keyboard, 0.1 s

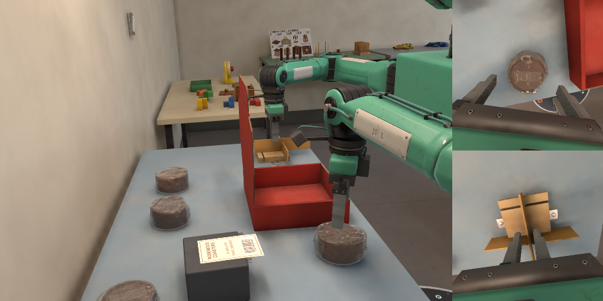R 140 420 1338, 0 100 0, -6 0 100, 22. L 206 386 737, -4 100 2, 35 0 94, 110. Base. Camera 492, -2 32 95, 100 6 0

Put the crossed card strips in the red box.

R> d1 r6 s1 q3 z2
